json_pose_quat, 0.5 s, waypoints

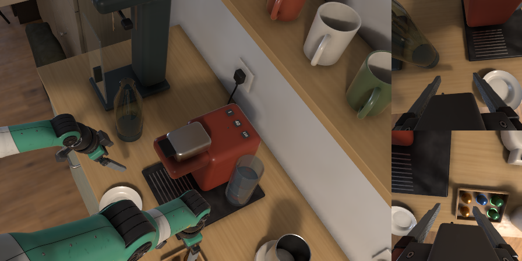R 380 -118 72, 0 0 -100, 0 -100 0, 80. L 329 198 74, 48 0 -88, 0 -100 0, 80. Base. Camera 135 -377 1146, 35 43 -83, 87 -49 11
{"right": {"position": [0.380, -0.118, 0.072], "rotation": [0.001, 1.000, 0.000, 0.000], "gripper": 0.080}, "left": {"position": [0.329, 0.198, 0.074], "rotation": [0.001, 0.969, 0.000, 0.247], "gripper": 0.080}, "base": [0.000, 0.000, 0.000]}

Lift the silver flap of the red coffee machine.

{"right": {"position": [0.380, -0.117, 0.072], "rotation": [0.000, 1.000, 0.000, 0.000]}, "left": {"position": [0.329, 0.200, 0.074], "rotation": [0.000, 0.969, 0.000, 0.247]}, "base": [0.000, -0.010, 0.000]}
